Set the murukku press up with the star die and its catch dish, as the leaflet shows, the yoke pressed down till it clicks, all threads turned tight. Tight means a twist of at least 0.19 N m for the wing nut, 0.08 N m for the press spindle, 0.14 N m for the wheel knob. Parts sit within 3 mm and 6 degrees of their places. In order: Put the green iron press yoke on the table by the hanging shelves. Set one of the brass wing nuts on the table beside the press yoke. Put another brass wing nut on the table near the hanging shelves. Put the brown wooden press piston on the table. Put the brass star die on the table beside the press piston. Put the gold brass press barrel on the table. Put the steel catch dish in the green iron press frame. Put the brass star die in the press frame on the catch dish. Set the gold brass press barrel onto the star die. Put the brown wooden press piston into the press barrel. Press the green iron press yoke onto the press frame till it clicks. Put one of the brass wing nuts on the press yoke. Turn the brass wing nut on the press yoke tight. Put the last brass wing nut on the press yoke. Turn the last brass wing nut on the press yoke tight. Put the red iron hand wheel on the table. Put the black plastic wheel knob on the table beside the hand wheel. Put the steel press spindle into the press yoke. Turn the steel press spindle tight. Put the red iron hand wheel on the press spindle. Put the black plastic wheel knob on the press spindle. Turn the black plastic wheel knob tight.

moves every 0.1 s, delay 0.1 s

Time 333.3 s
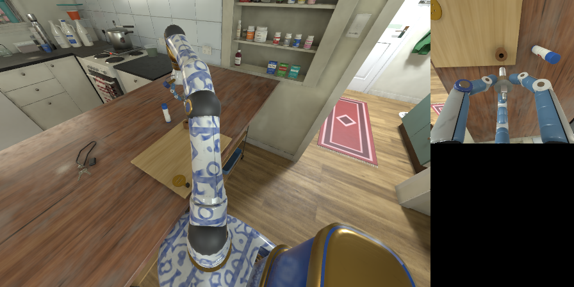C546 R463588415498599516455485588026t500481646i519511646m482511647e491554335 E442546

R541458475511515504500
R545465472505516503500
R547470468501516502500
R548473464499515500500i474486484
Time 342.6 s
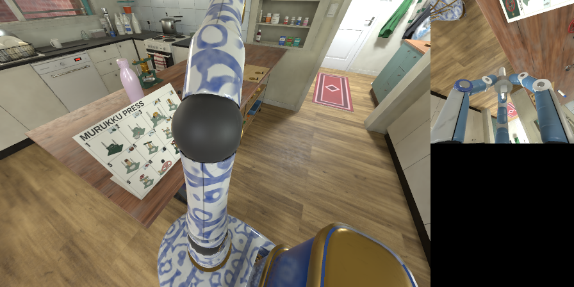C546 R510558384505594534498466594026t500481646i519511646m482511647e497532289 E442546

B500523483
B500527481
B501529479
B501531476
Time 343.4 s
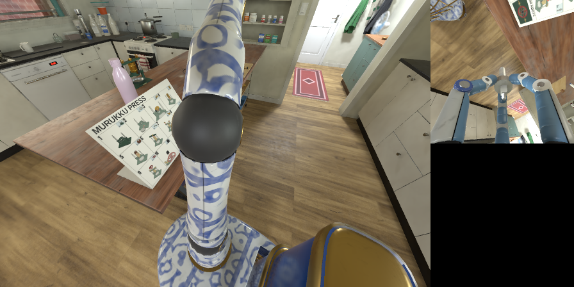C546 R510558384505594534498466594026t500481646i519511646m482511647e496532289 E442546

B501543468
B501545466
B501547465
B502549464
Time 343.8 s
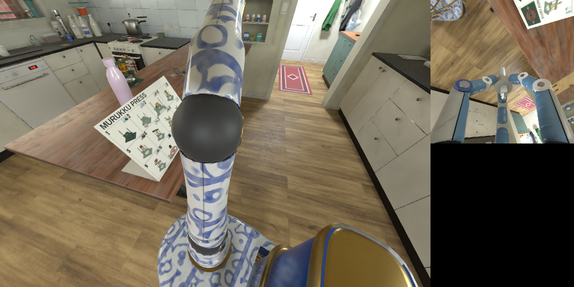C546 R510558384505594534498466594026t500481646i519511646m482511647e497532291 E442546

B502551463
B502552461
B502554459
B502554459
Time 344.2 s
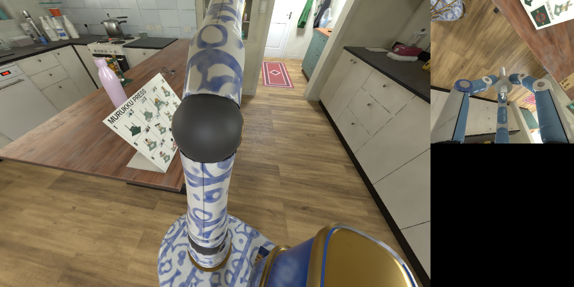C546 R510558384505594534498466594026t500481646i519511646m482511647e497532291 E442546

B502556458
Ri474486484m526484483 B502558457
B502559456
B503560455
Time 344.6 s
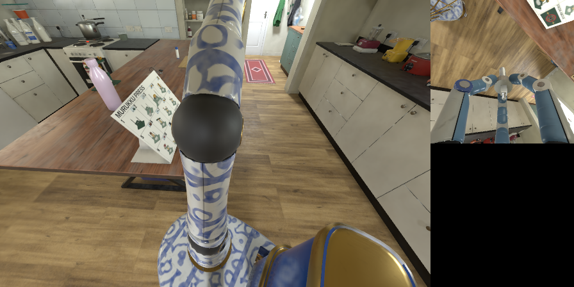C546 R510558384505594534498466594026t500481646i519511646m482511647e498532291 E442546

B503561454
B503562454
B502562454
B502562454
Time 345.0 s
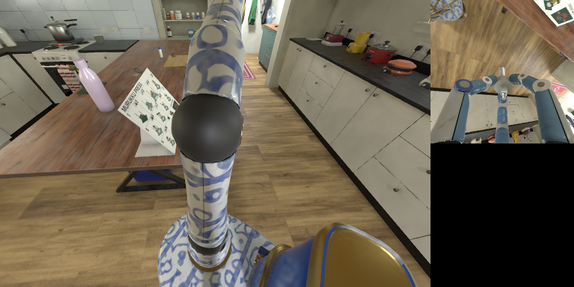C546 R510558384505594534498466594026t500481646i519511646m482511647e498532291 E442546

B503563452
B503563452
B503564452
B502564453
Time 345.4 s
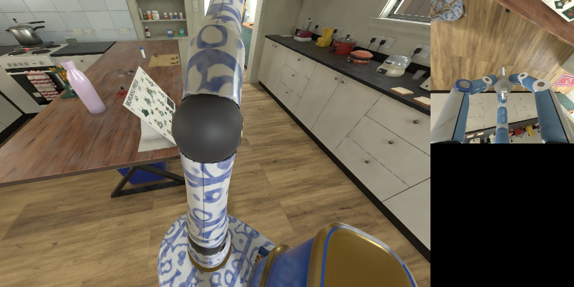C546 R510558384505594534498466594026t500481646i519511646m482511647e498532291 E442546

B503564453
B503564452
B503563452
B502561454
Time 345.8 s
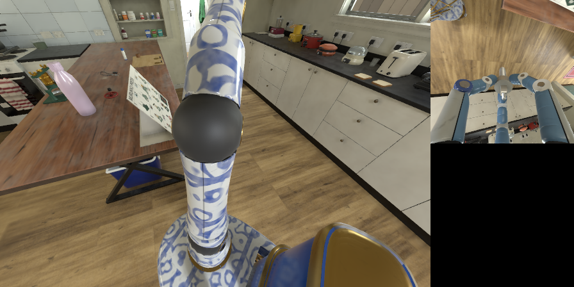C546 R510558384505594534498466594026t500481646i519511646m482511647e498532291 E442546

B502562454
B503562454
B503560455
B502559456
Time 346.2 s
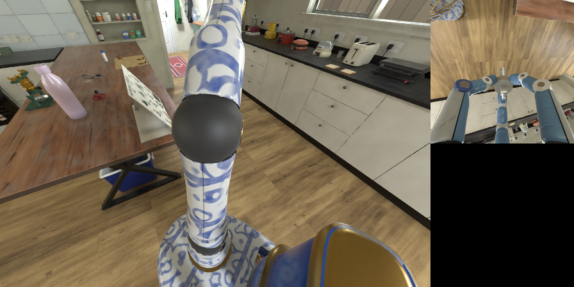C546 R510558384505594534498466594026t500481646i519511646m482511647e496532289 E442546

B502558456
B502558457
B502556458
B502555459
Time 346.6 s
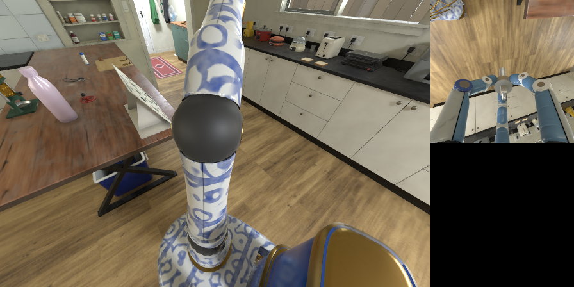C546 R510558384505594534498466594026t500481646i519511646m482511647e498532291 E442546

B502554460
B502551462
B502549463
B502548464
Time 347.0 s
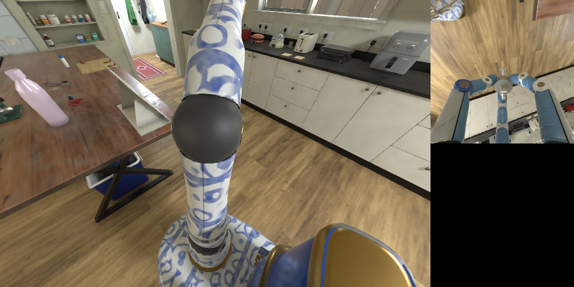C546 R510558384505594534498466594026t500481646i519511646m482511647e497532291 E442546

B501546466
B501545467
B501542469
B501540470
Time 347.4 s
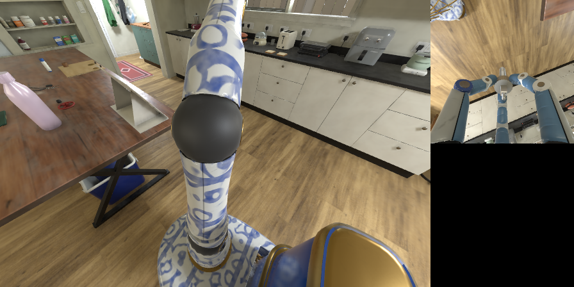C546 R510558384505594534498466594026t500481646i519511646m482511647e497532290 E442546

B501537472
B501535474
B501533475
B501531477
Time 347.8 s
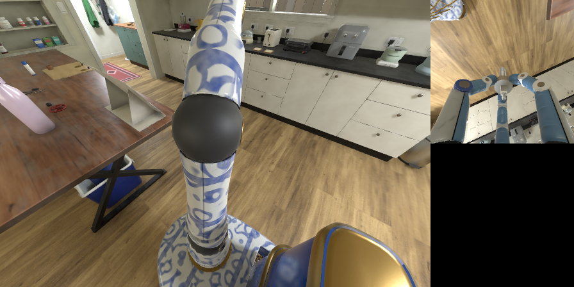C546 R510558384505594534498466594026t500481646i519511646m482511647e497532290 E442546

B501527480
B500525481
B500523483
B500520485
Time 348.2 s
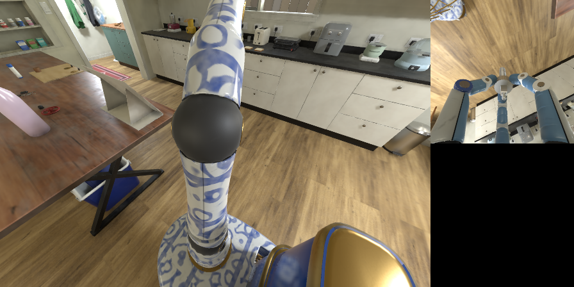C546 R510558384505594534498466594026t500481646i519511646m482511647e497532290 E442546

B500517487
B500515489
B500512491
B500509493
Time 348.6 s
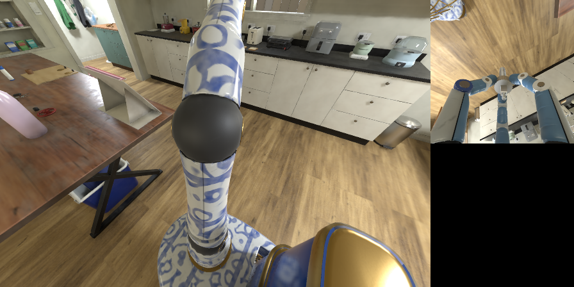C546 R510558384505594534498466594026t500481646i519511646m482511647e497532289 E442546

B500506495
B500504498
B500502499
B500502498
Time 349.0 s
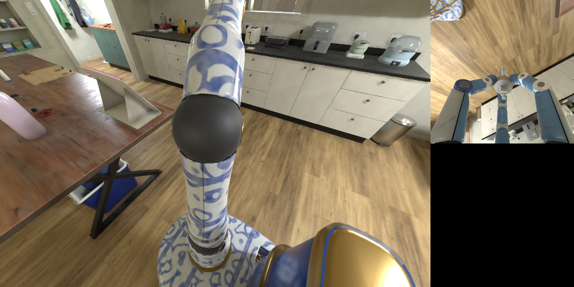C546 R510558384505594534498466594026t500481646i519511646m482511647e496532289 E442546

B500504496
B500507495
B500510493
B501513490
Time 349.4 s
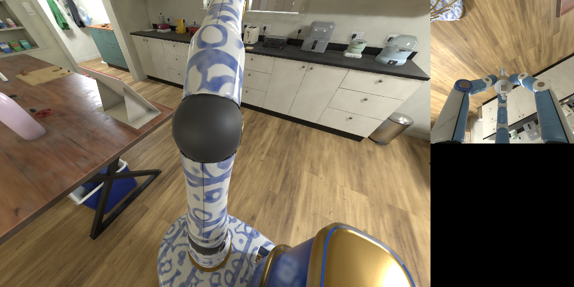C546 R510558384505594534498466594026t500481646i519511646m482511647e496532289 E442546

B501516488
B500519486
B500521484
B500523482
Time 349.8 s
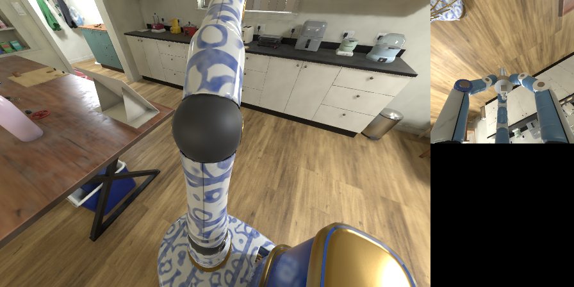C546 R510558384505594534498466594026t500481646i519511646m482511647e496532289 E442546

B501526481
B501529479
B501531476
B500533475
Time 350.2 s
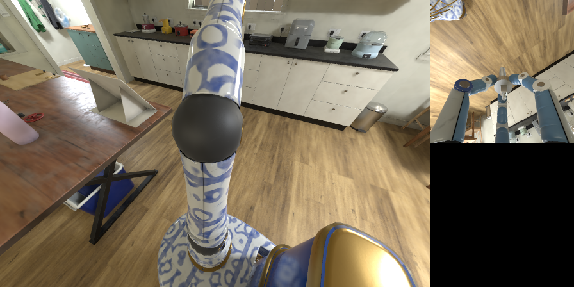C546 R510558384505594534498466594026t500481646i519511646m482511647e497532290 E442546

B500536473
B501538471
B502541469
B501543468
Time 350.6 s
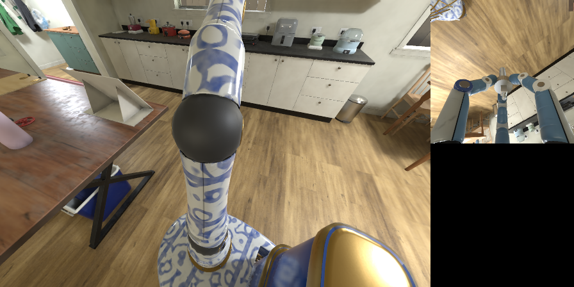C546 R510558384505594534498466594026t500481646i519511646m482511647e497532290 E442546

B501545467
B501546465
B502548464
B502550462
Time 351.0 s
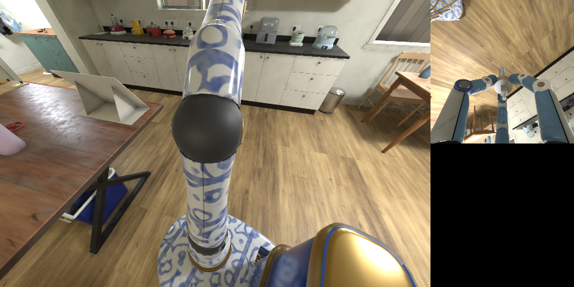C546 R510558384505594534498466594026t500481646i519511646m482511647e497532290 E442546

B502552461
B502554460
B502554459
B502555458
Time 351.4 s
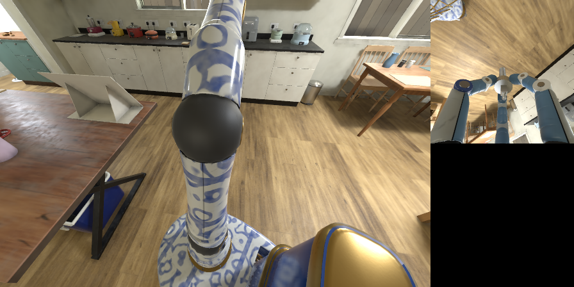C546 R510558384505594534498466594026t500481646i519511646m482511647e496532289 E442546

B502558456
B502559456
B503559456
B503560455
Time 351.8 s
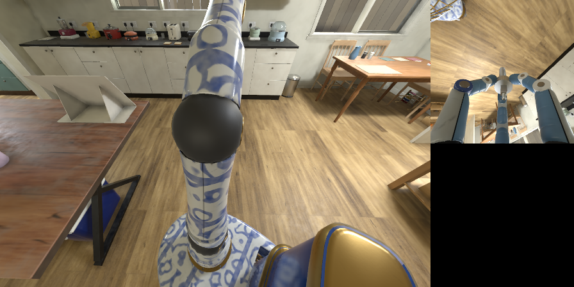C546 R510558384505594534498466594026t500481646i519511646m482511647e498532291 E442546

B502561454
B502563453
B503562453
B503563452
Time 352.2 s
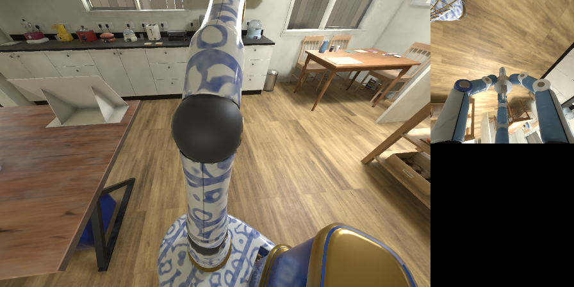C546 R510558384505594534498466594026t500481646i519511646m482511647e497532291 E442546

B503563453
B503564452
B503564451
B503563452
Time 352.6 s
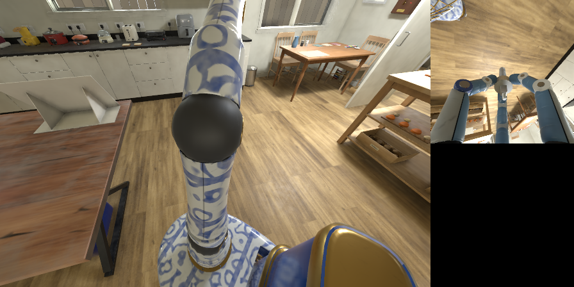C546 R510558384505594534498466594026t500481646i519511646m482511647e498532291 E442546

B503563452
B502563453
B502563453
Rt500520490i474485483 B503563453
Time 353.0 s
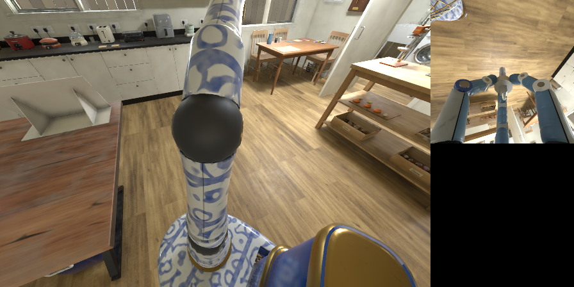C546 R510558384505594534498466594026t500481646i519511646m482511647e496532289 E442546

B503562453
B502561454
B502561454
B503559456
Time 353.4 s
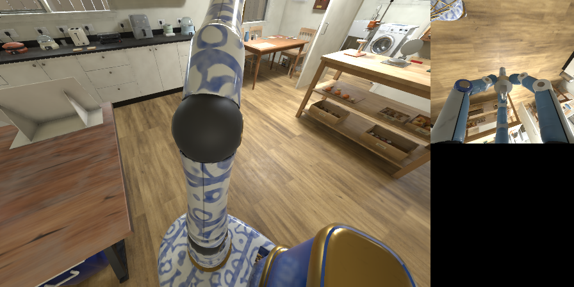C546 R510558384505594534498466594026t500481646i519511646m482510647e497532291 E442546

B503557457
B502557457
B502555458
B502554460
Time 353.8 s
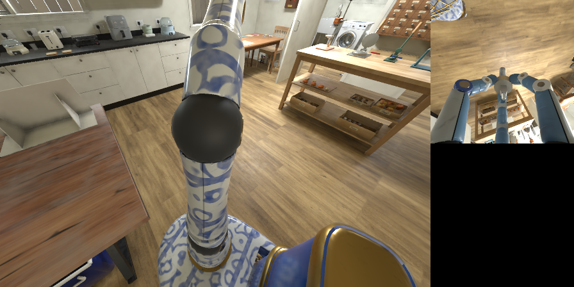C546 R510558384505594534498466594026t500481646i519511646m482510647e497532291 E442546

B502553460
B501551461
B502549463
B502548465
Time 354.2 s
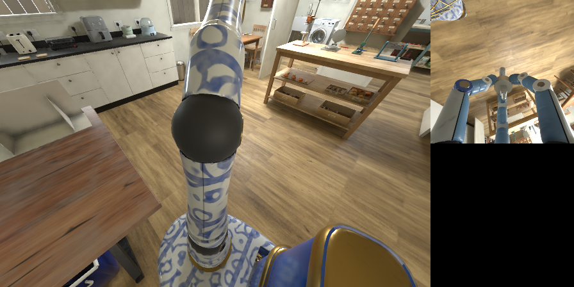C546 R510558384505594534498466594026t500481646i519511646m482510647e497532291 E442546

B502546465
B501543467
B501542469
B501540470
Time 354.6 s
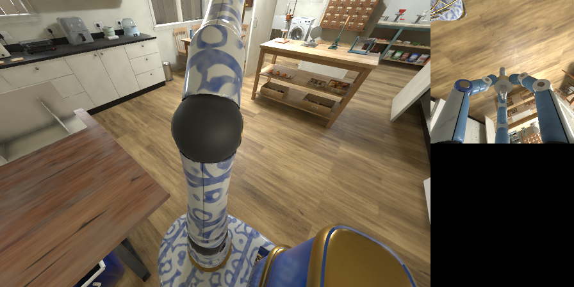C546 R510558384505594534498466594026t500481646i519511646m482510647e497532290 E442546

B501537472
B501535473
B500532476
B500530478
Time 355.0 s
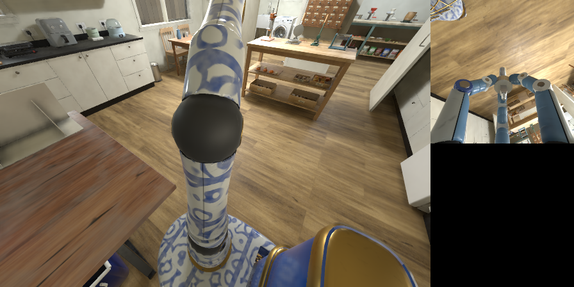C546 R510558384505594534498466594026t500481646i519511646m482510647e496532289 E442546

B501528479
B501526481
B500523483
B500520485
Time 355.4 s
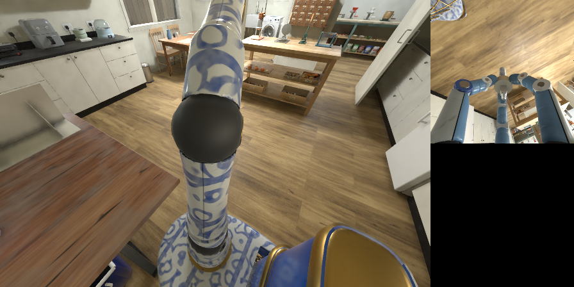C546 R510558384505594534498466594026t500481646i519511646m482510647e497532289 E442546

B500517487
B500515489
B500512490
B500509493
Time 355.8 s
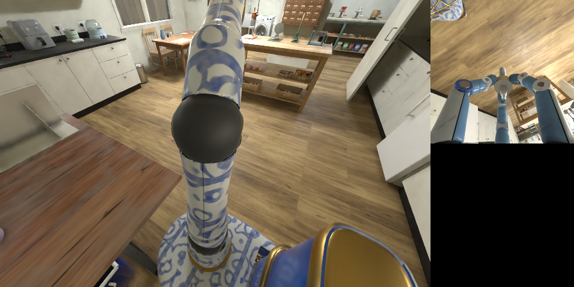C546 R510558384505594534498466594026t500481646i519511646m482510647e496532289 E442546

B500507495
hold
B500502499
B501505500
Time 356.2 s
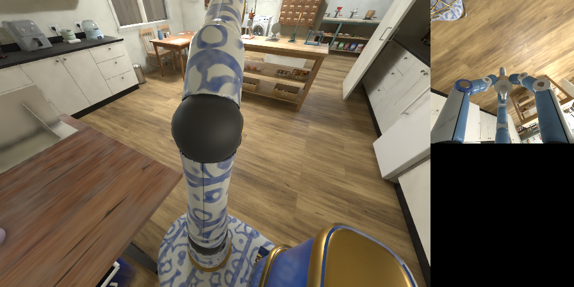C546 R510558384505594534498466594026t500481646i519511646m482510647e496532289 E442546

B501511500
B501517500
B501523500
B502529500
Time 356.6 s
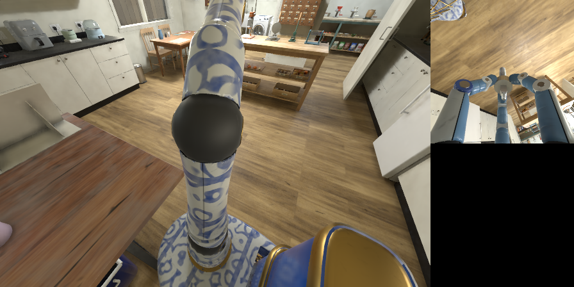C546 R510558384505594534498466594026t500481646i519511646m482510647e496532288 E442546

B502535499
B503541499
B503546500
B503549500
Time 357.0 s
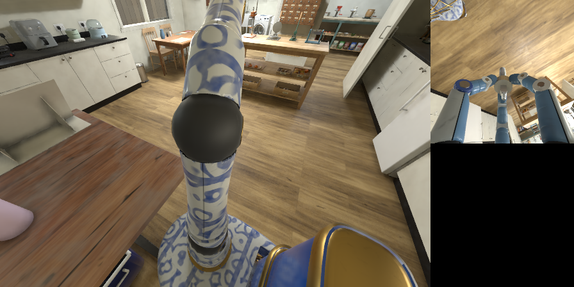C546 R510558384505594534498466594026t500481646i519511646m482510647e496532289 E442546

B503554499
B504556499
B504559500
B504561500
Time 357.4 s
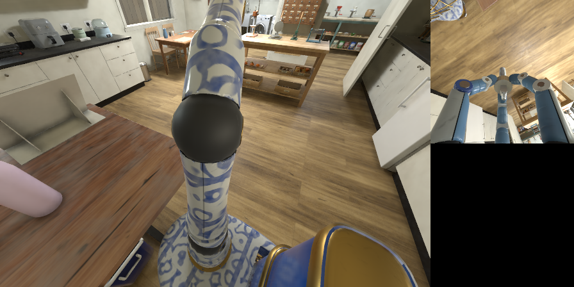C546 R510558384505594534498466594026t500481646i519511646m482510647e498532291 E442546

B504562500
B504562499
B504562499
B504561500
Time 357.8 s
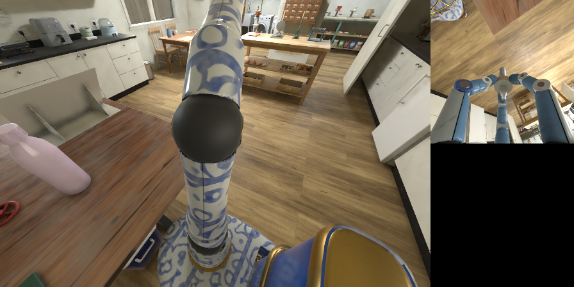C546 R510558384505594534498466594026t500481646i519511646m482510647e496532289 E442546

B504559500
B503557499
B503554499
B503549500
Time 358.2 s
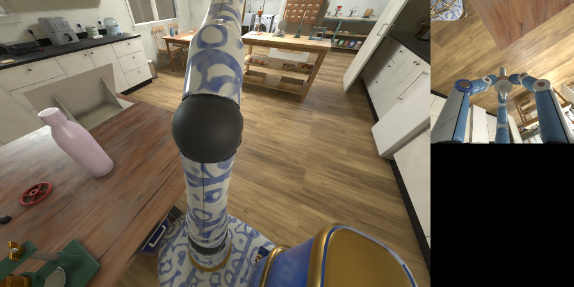C546 R510558384505594534498466594026t500481646i519511646m482510647e498532291 E442546

B503545500
B502540500
B502535500
B502529500
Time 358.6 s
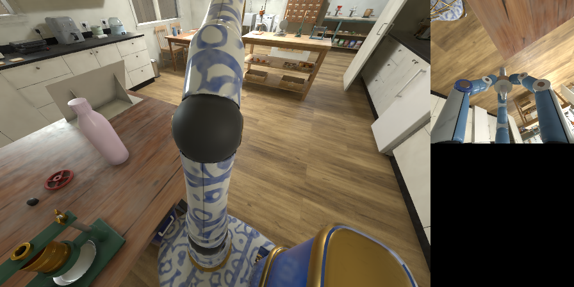C546 R510558384505594534498466594026t500481646i519511646m482510647e497532290 E442546

B502523500
B501517499
B501510500
hold
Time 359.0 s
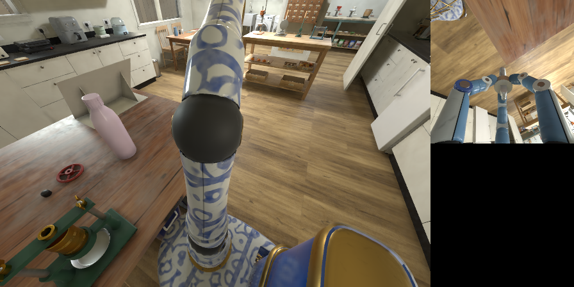C546 R510558384505594534498466594026t500481646i519511646m482510647e497532289 E442546

hold
hold
hold
hold
hold
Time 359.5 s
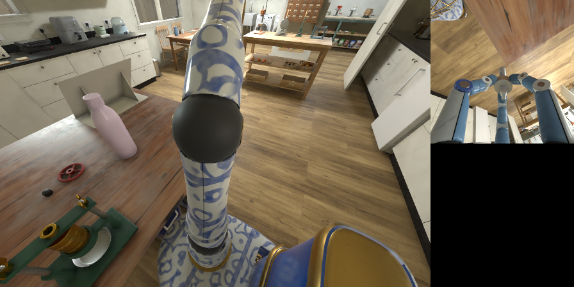C546 R510558384505594534498466594026t500481646i519511646m482510647e496532289 E442546

B501500501
B508498505
B519495511
B529492517
B533491519
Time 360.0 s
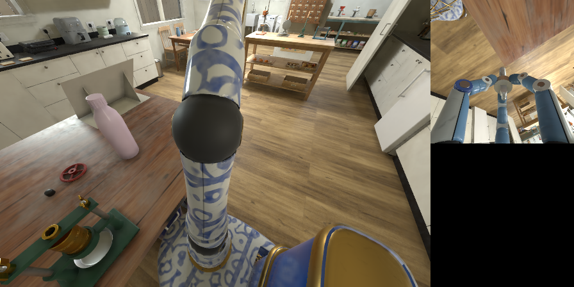C546 R510558384505594534498466594026t500481646i519511646m482510647e496532289 E442546

B530492518
B522494513
hold
hold
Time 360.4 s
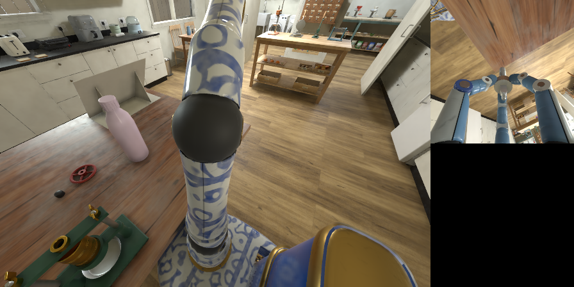C546 R510559384505594534498466594026t500481646i519511646m482510647e497532288 E442546

hold
hold
hold
hold
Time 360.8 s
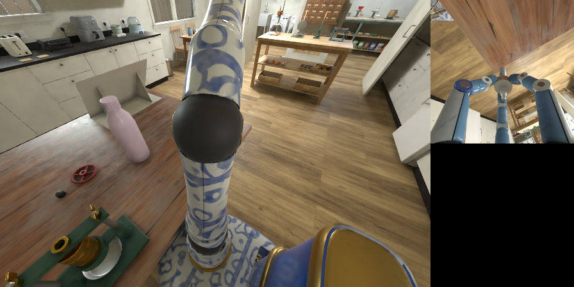C546 R510558384505594534498466594026t500481646i519511646m482510647e496532288 E442546

E503499
E517500
E543500
E576500
